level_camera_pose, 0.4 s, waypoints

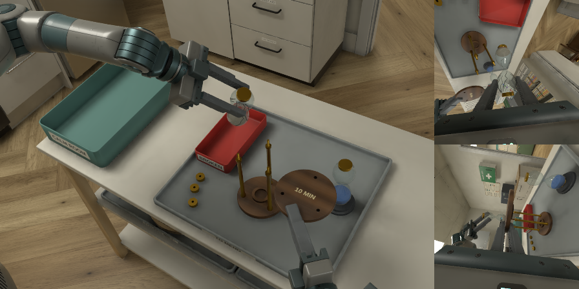R 63 796 482, -18 0 98, -1 100 0, 10. L -28 689 715, 70 71 12, 19 -35 92, 51. Base. Camera 1015, -9 76 65, 99 11 0
R516699371482500598499600500010 L493672429570571512519465592051 B500500500

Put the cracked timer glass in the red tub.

R516699371482500598500600500000 L485680444548580535549442565048
